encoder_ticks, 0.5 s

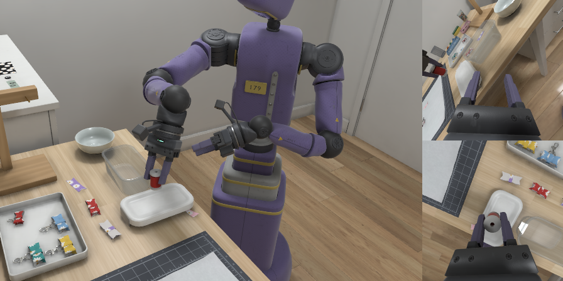R joints 80 34 -56 76 48 -87 45, 540 -199 864, 46 -11 -88, -23 -97 0, 27. L joints 40 16 -61 114 36 -44 135, 337 -144 824, 32 -87 -38, -73 3 -68, 44. Torso joints 243. Camera 1266 30 1413, -85 -13 -51, -19 98 7
2957,2436,1408,2915,2592,1054,2556,27,2508,2234,1358,3349,2453,1544,3582,44,243

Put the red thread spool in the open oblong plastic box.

2825,2690,1483,3222,2623,970,2749,20,2508,2235,1359,3349,2454,1544,3582,44,243
